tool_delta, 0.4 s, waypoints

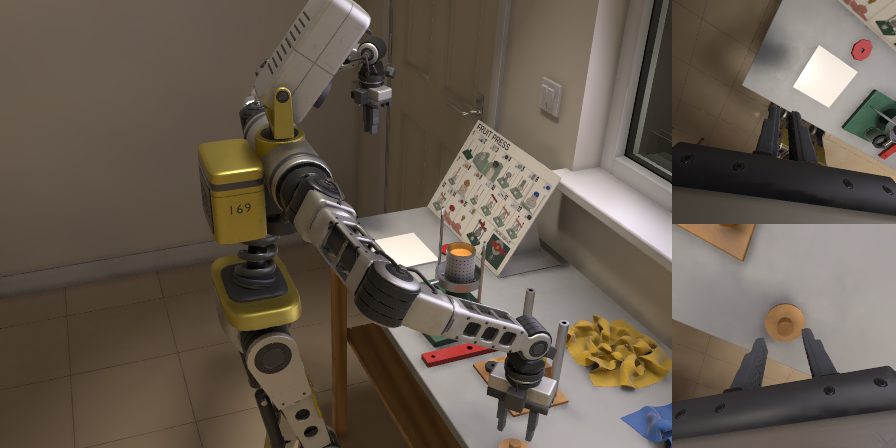R 327 1011 1049, 0 100 0, 87 0 -50, 42. L 87 752 1892, 0 100 0, 61 0 -79, 12. Base. Camera 1074, 0 48 88, 100 1 0

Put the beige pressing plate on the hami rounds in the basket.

R503502537 L500500500 B500500500
